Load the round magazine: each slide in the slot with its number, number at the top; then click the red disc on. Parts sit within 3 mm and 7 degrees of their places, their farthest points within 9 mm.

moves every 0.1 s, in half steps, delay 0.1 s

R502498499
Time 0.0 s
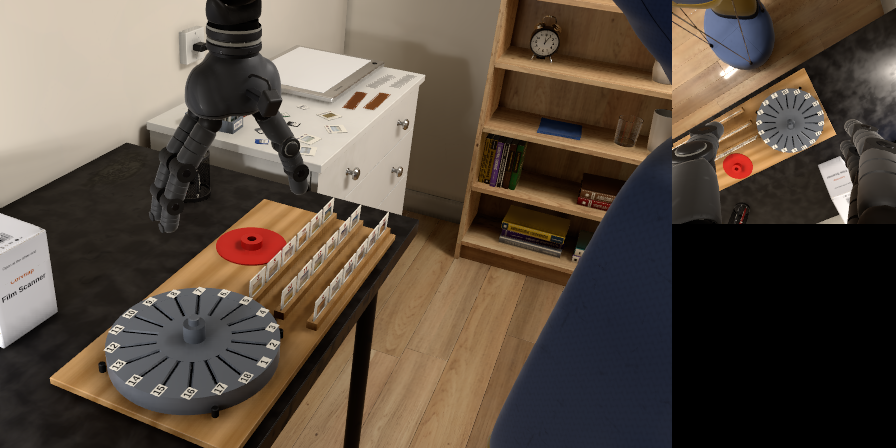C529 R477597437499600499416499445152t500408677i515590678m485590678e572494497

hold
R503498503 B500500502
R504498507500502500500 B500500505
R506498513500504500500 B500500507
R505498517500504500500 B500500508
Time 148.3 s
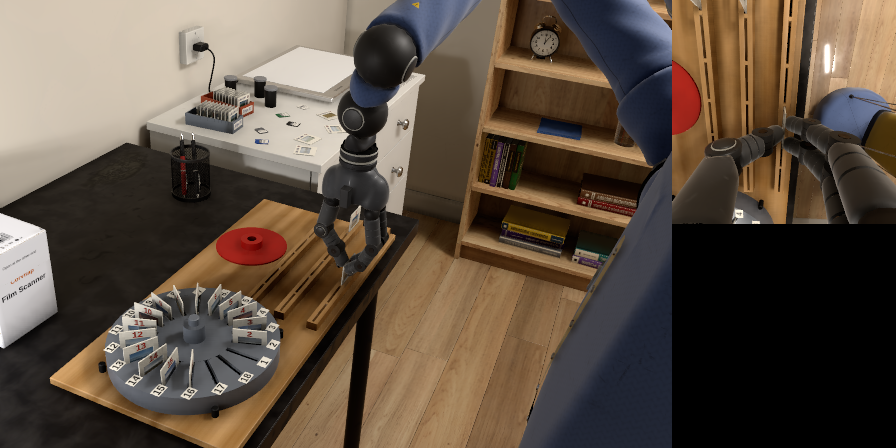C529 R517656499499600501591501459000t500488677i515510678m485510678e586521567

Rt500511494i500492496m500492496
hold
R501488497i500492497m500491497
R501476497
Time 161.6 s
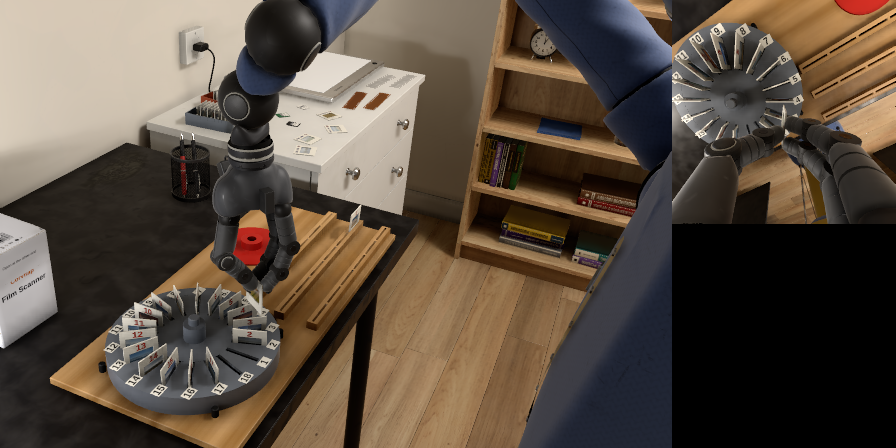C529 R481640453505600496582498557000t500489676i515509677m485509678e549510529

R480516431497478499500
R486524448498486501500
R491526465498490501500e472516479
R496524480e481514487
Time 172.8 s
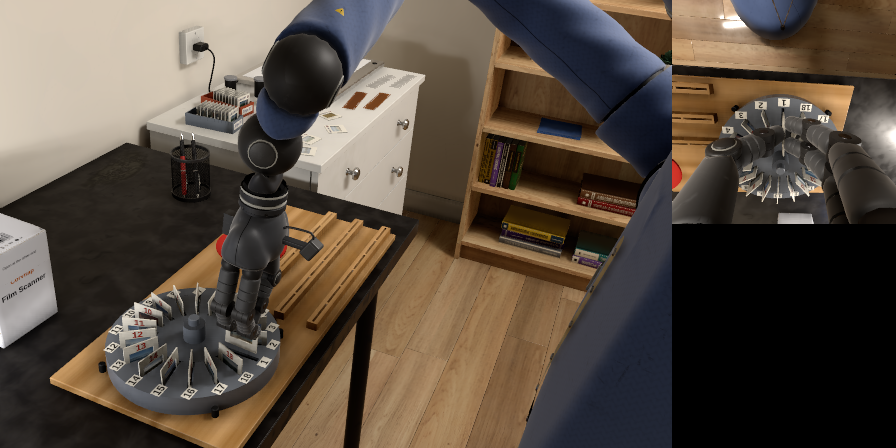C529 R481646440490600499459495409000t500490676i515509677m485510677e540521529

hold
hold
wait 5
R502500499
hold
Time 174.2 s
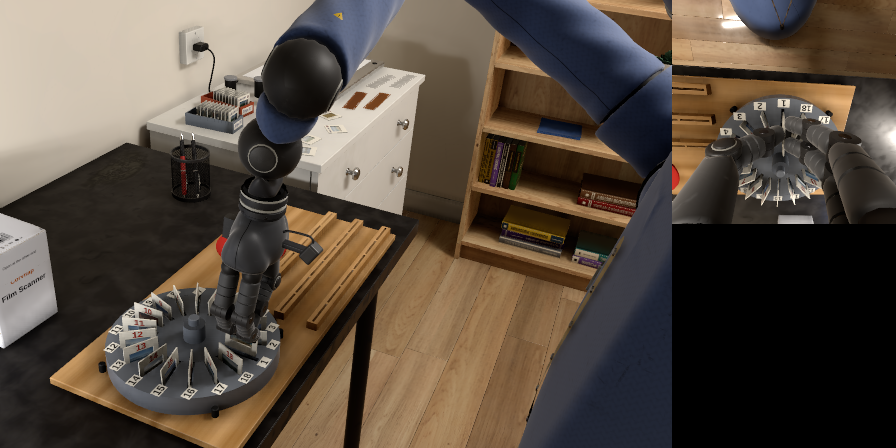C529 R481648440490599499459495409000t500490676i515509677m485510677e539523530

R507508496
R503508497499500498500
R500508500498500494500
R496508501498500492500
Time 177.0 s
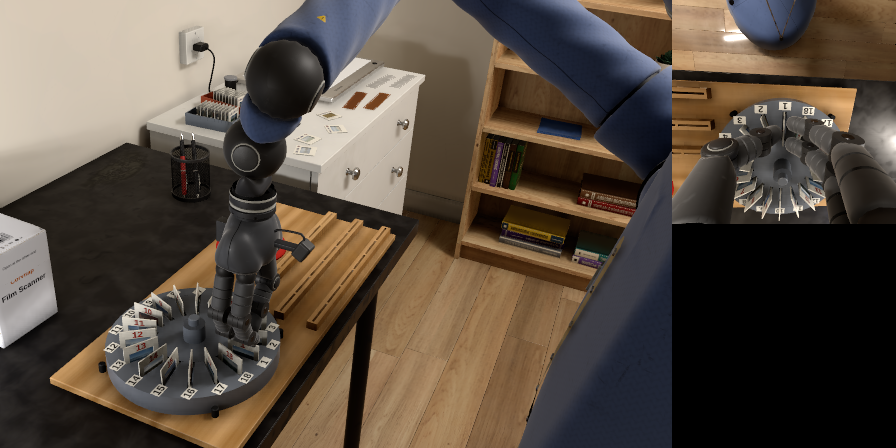C529 R481649441497600495458494409004t500486676i515513678m485513678e538526531

hold
R499490511t500498500i500502500m500503500
R496482528t500489500i500511500m500511500
R495480556502500499500t500481500i500519500m500519500
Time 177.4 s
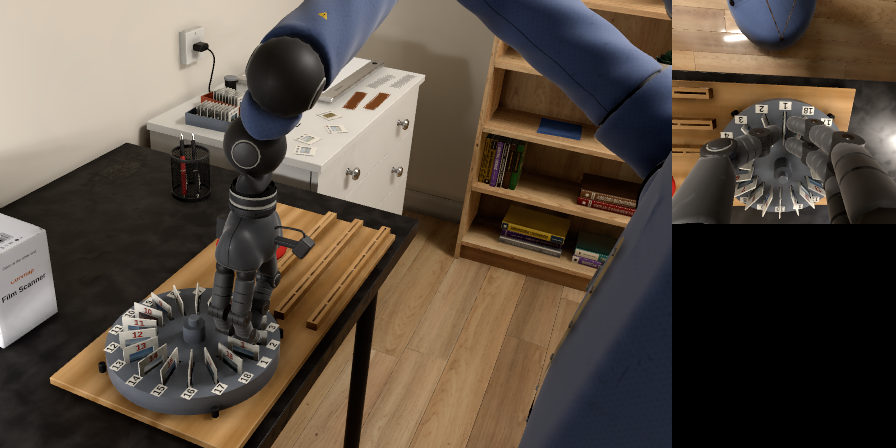C529 R481648442497600495458495409006t500485676i515513678m485513678e539525532

R496486579t500478500i500522500m500522500
R493492603e551500555
R492498620502500499500e556500558
R490498627504502499500e555502556
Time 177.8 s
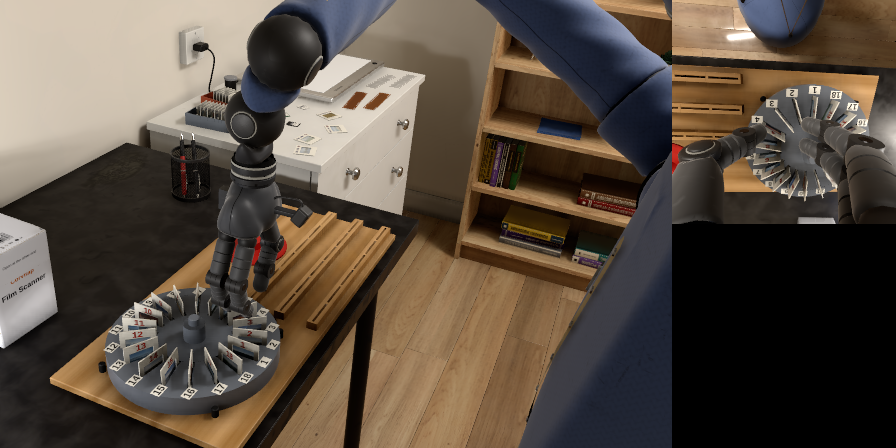C529 R479646459498600496458495409048t500464676i515534678m485534678e548524541

R490498627e552506551
R489498625504500499500e548506546
R490498627504500499500e546506540
R489502625504500499500e541508535
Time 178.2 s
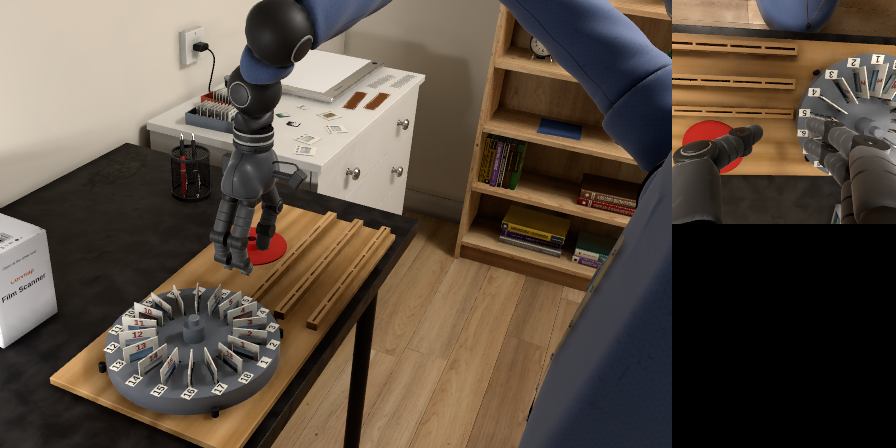C529 R477646487498600497458497409054t500461676i515537678m485537678e560524553

R489508625504500499500e536512533
R491518610
R492528595504502501500
R494532569
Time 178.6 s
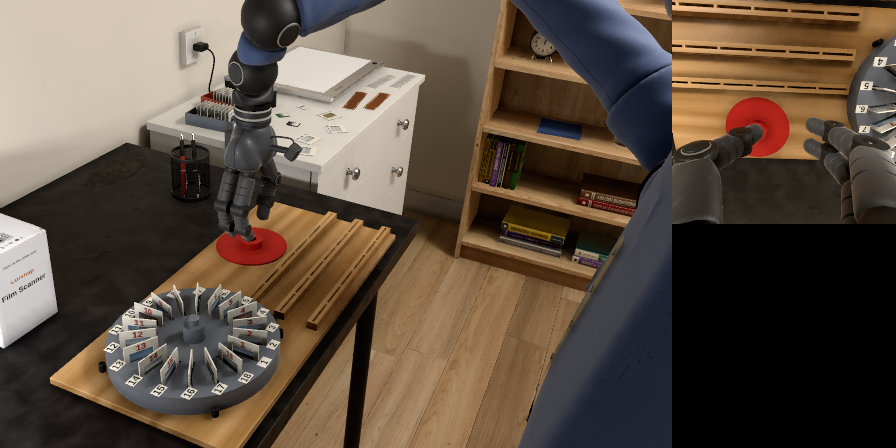C529 R475648514500600498458498409054t500461676i515537678m485537678e569527561

R496532547504500501500
R499528523
R499524511e492512502
R499516503
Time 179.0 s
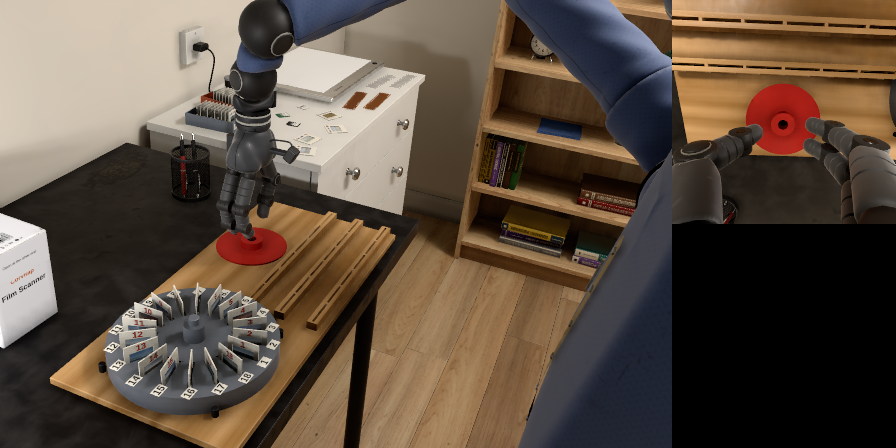C529 R474656526500600500457500410054t500461676i515537678m485537678e570532565

R499508498
hold
hold
hold
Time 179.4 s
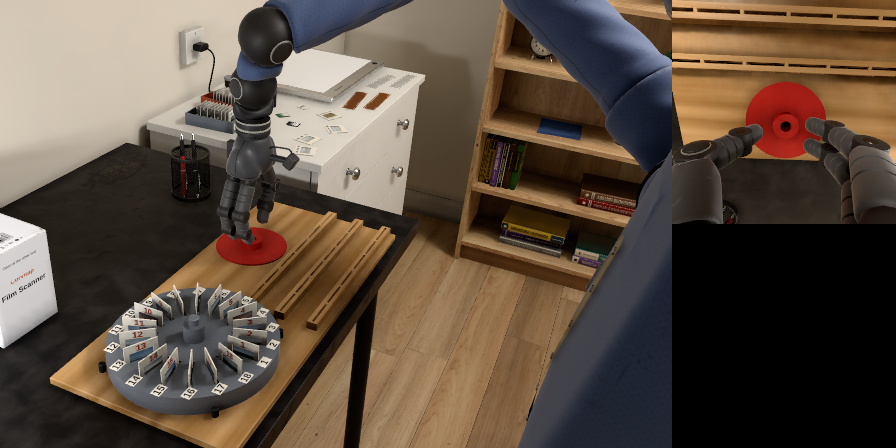C529 R474658527499600500457500410054t500461676i515537678m485537678e569532564

hold
hold
R501496496
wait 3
R501504497t500505500i500496500m500496500
R501512496
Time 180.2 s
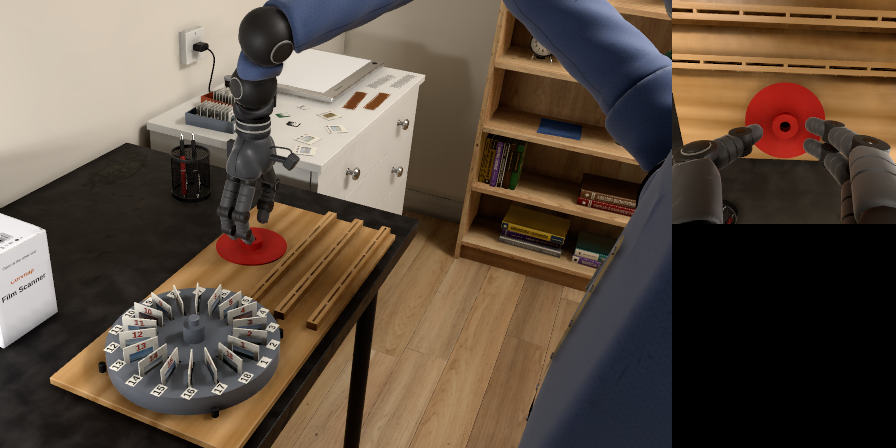C529 R474658527499600500457500410054t500461676i515537678m485537678e569532564

R501520497i500496500m500496500
R501524497t500505500i500496500m500496500
R501520497t500505500i500496500m500496500
R501510497i500496500m500496500
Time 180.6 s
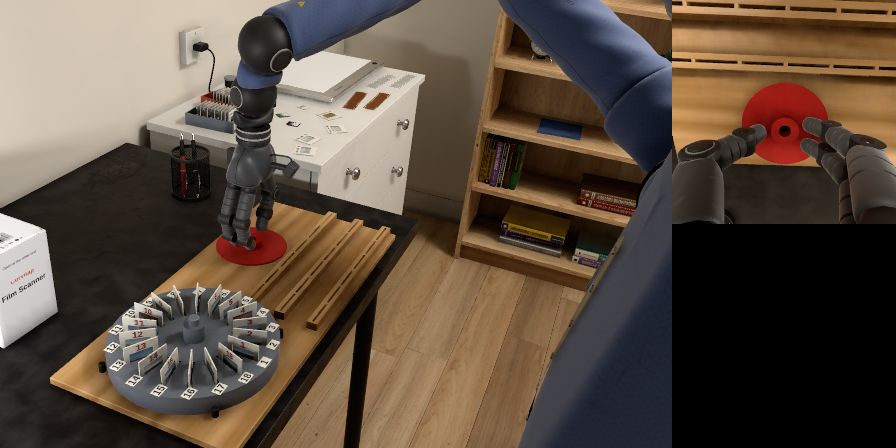C529 R474663527499600500457500410045t500466676i515533678m485533678e568535565

R501502497t500504500i500496500m500496500
Rt500504500i500496500m500496500
R499498498t500504500i500496500m500496500
Rt500499500i500496500m500496500
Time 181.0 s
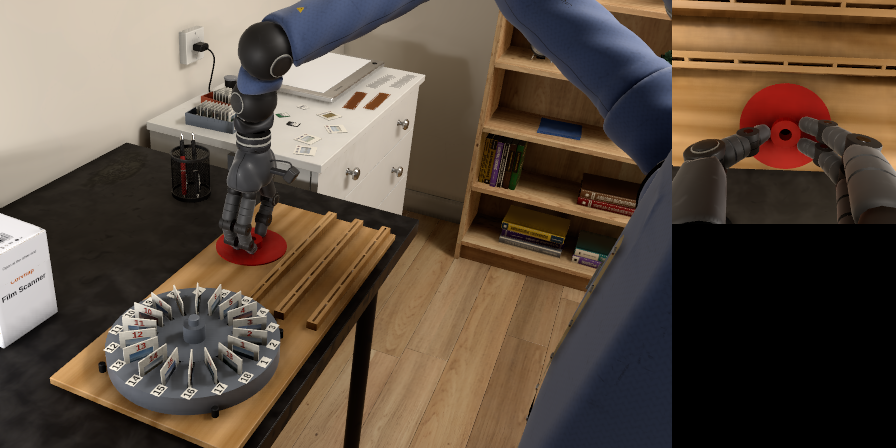C529 R474664527499600500457500410035t500471676i515528678m485529678e568536566

Ri500500501m500500501
R501496497t500513496i500492498m500492498
R501488497t500527490i500482494m500483494
R501476496t500535484i500474489m500474489
R498456486i500474489m500473489
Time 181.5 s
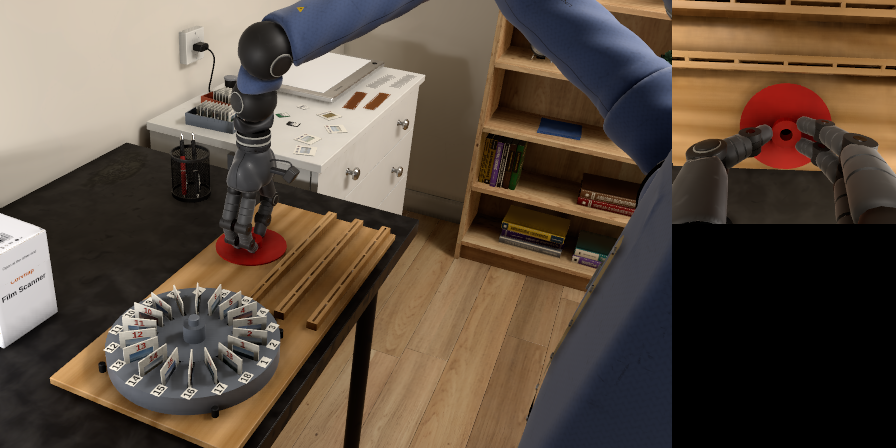C529 R474664527499600500457500410029t500475676i515526678m485526678e568536566

R495436470t500532485i500473489m500472489e498466480
R491428446e488460468
R489434424e476466464
R484450402e461476458
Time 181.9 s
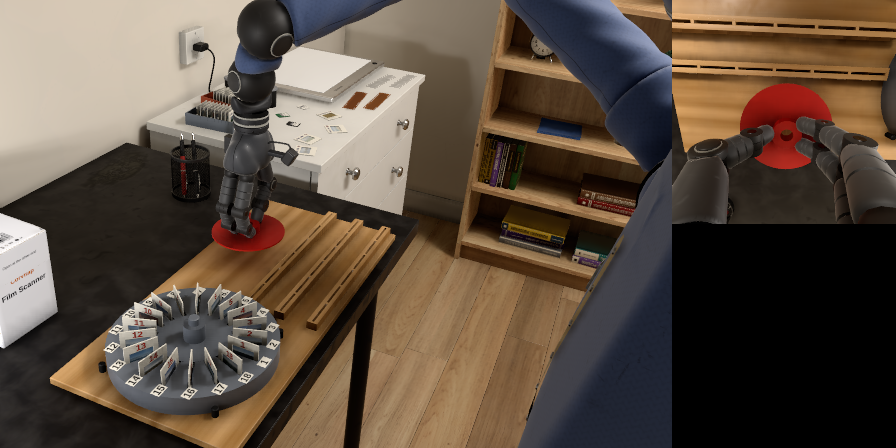C529 R473652521499600500457500410027t500476675i515525677m485526678e568529562

R482466390499500498500e451484452
R480482383e444492450
R480492383e440500450
R482498384e440504450
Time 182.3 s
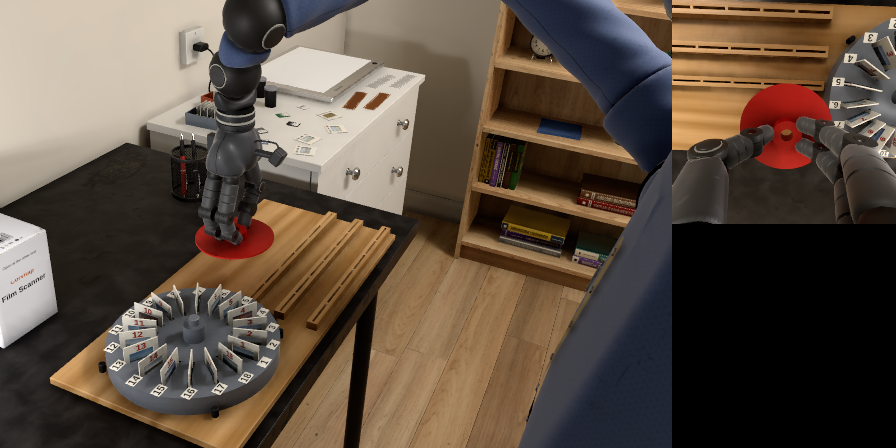C529 R469645498500600501457500410027t500476675i515525677m485526678e559524551

R482498382e439506446
R480498385e440506443
R480498385t500527488i500477492m500476491e441506439
R484500396t500522491i500481494m500480493e448508443
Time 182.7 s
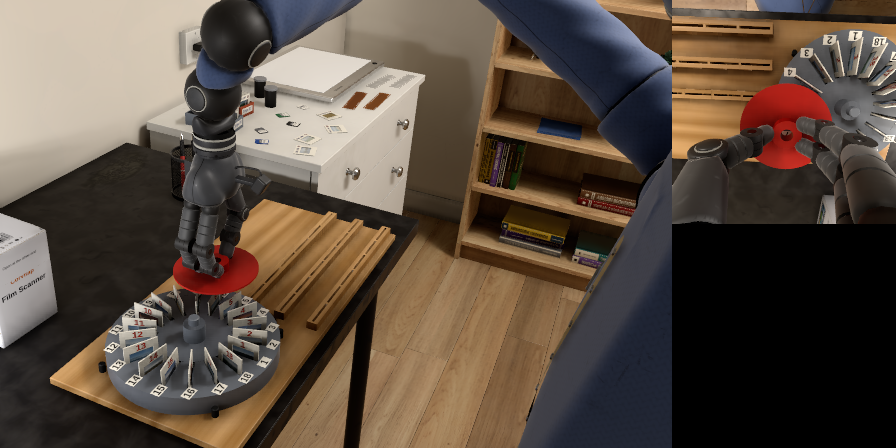C529 R465644473500600501457500410027t500476675i515525677m485526678e545524538

R486502410e455510451
R490502434t500524490i500480493m500478492e466512465
R491502452t500523491i500481493m500480493e476510476
R495502470e485508486
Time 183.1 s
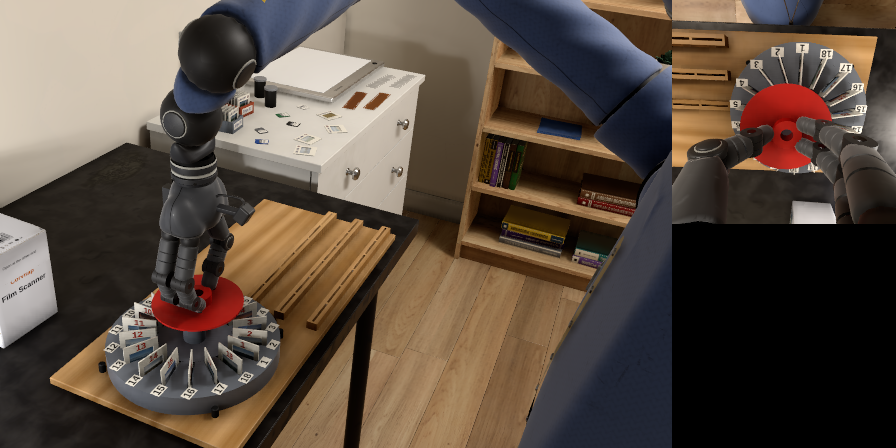C529 R461645454500600500457500410028t500475675i515525678m485526678e536524527

R498502482
hold
R501498496
hold
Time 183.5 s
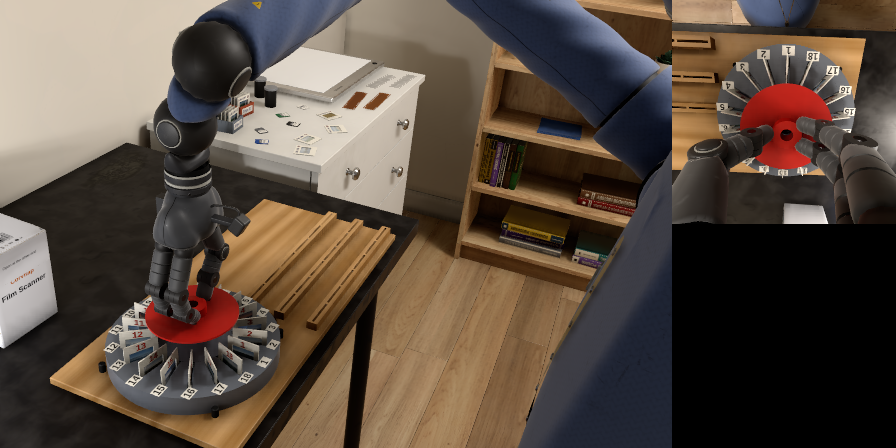C529 R461646450500600500457500410028t500475676i515525677m485526678e534525524

hold
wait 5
R502502499499500503500
R504506499
R504508499499500503500
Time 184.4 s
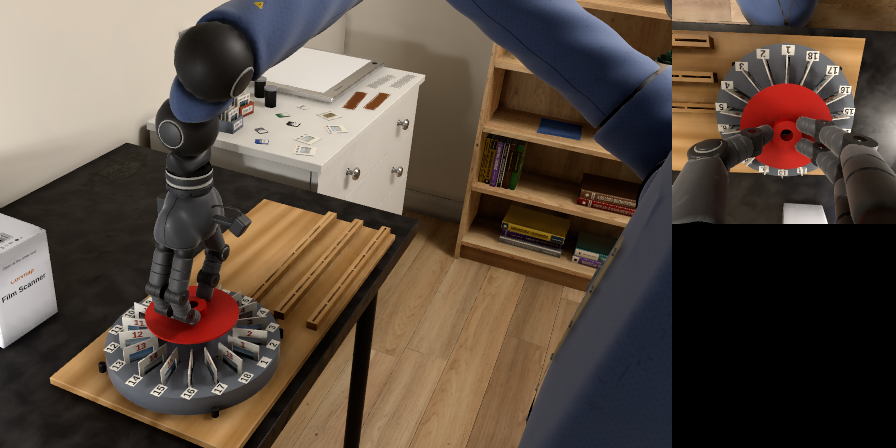C529 R461647450499600499457499410028t500475676i515525677m485526678e534525525

R501508497
R501508497
R501508497
R501508497
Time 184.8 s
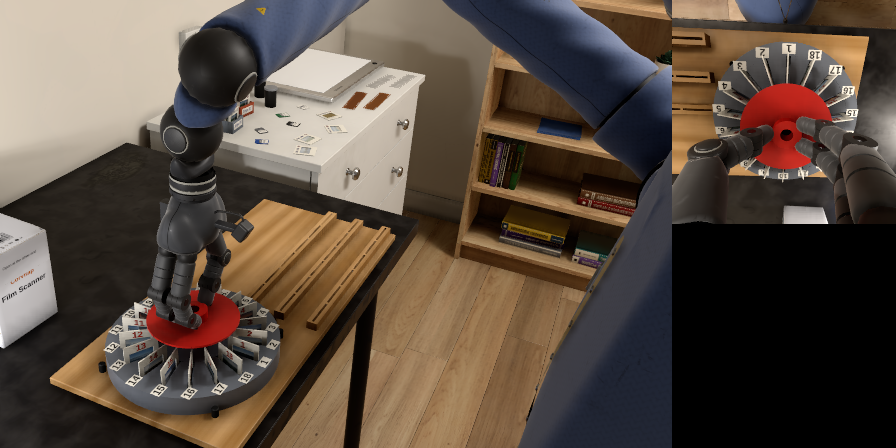C529 R461649450498600499457498410028t500475676i515525677m485526678e534527526

R501506497
hold
hold
R499498498
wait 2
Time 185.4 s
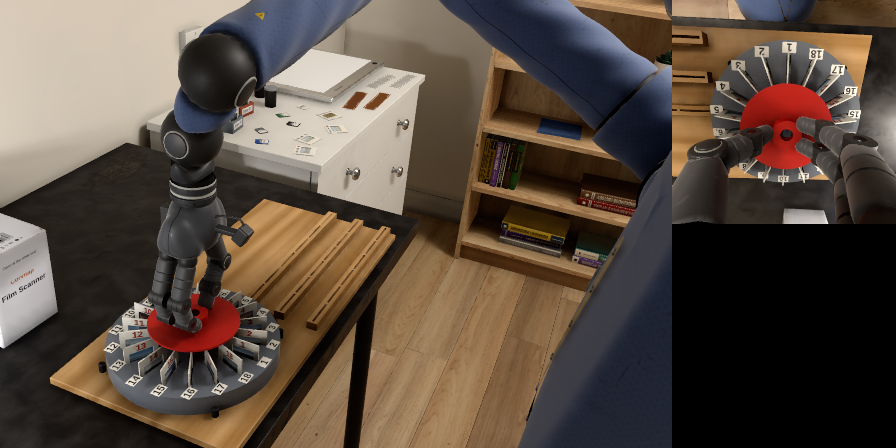C529 R461650450498600499457498410028t500475676i515525677m485526678e533528527

hold
R501502497
R501508497
R501512497t500524490i500480493m500478492
R501516497t500528488i500477492m500475491
R501518497t500531486i500475491m500473490
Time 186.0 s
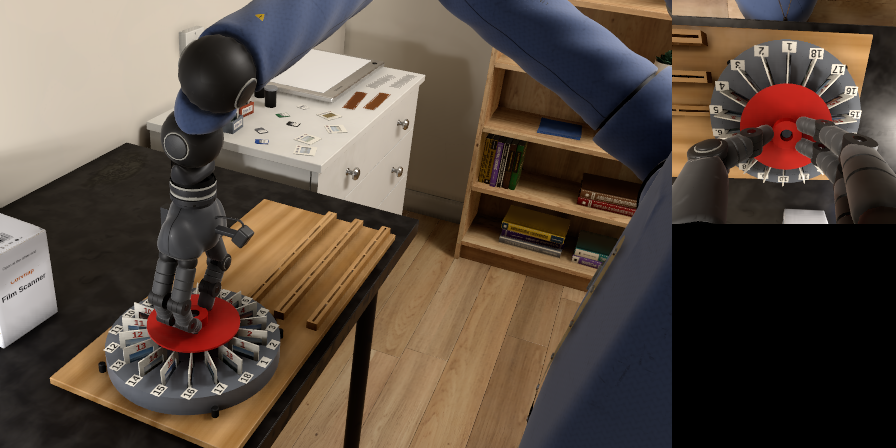C529 R461651450498600499457498410028t500475676i515525677m485526678e533529527

R501518497t500533484i500474490
hold
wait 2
R501510497
R501504497
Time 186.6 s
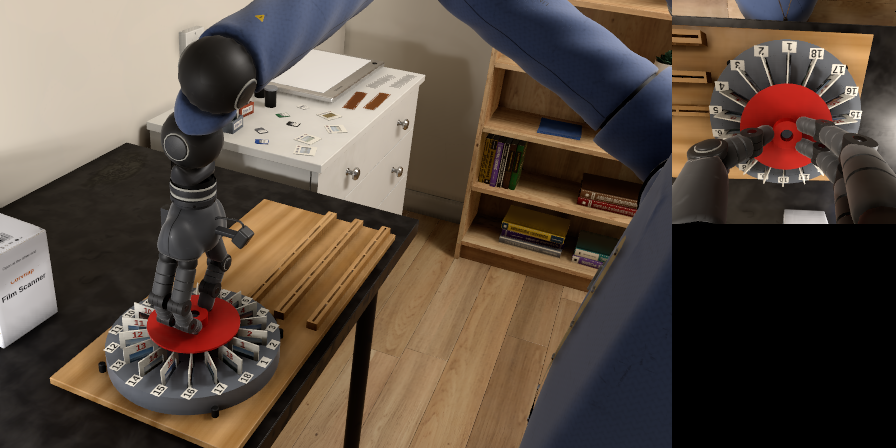C529 R461651450498600499457498410027t500476675i515525677m485526678e533529527

R501500497
R501496497
hold
hold
hold
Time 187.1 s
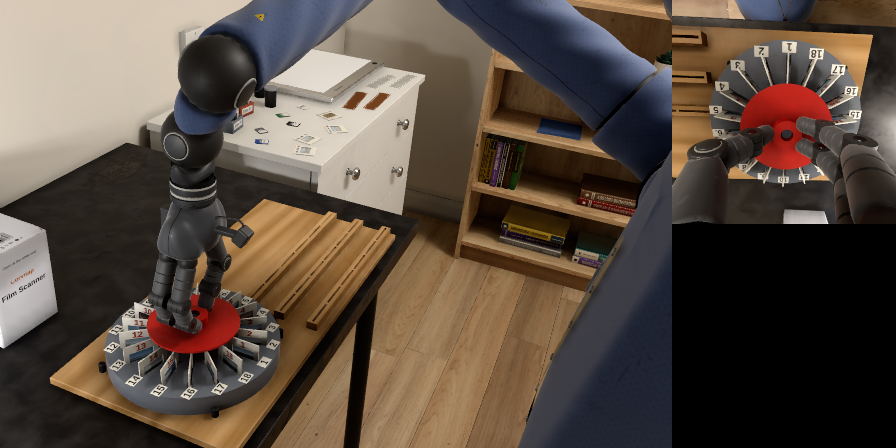C529 R461651450498600499457498410027t500476675i515525677m485526678e533529527

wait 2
R499498498t500517494i500486496m500486496
Rt500499500i500499500m500499500
Rt500499500i500501500m500501500
Rt500498500i500502500m500503500
R501494497t500497500i500503500m500503500e501494496
R501486497t500492500i500508500m500508500
R501468497t500482501i500519500m500516500
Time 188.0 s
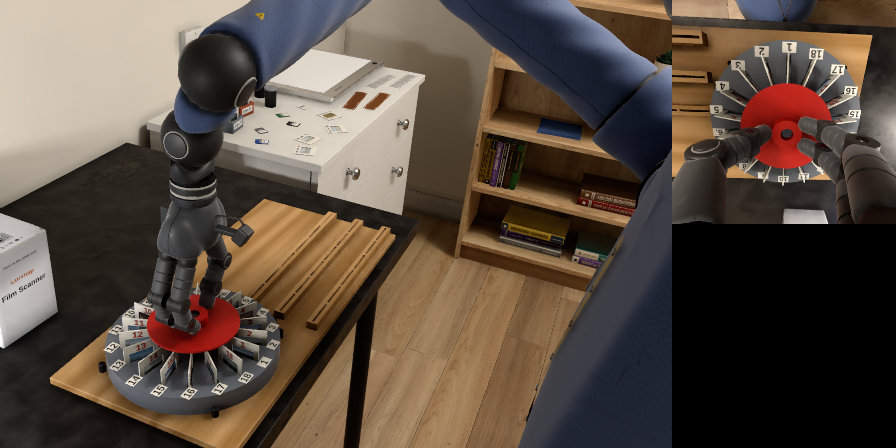C529 R461650450498600499457498410035t500472676i515528678m485530678e533528527

R501448497t500476501i500524500m500522500
R501426497t500473501i500527500m500526500
R499414498t500472500i500527500m500527500e525454488
R499412498t500472500i500527500m500528500e527452485
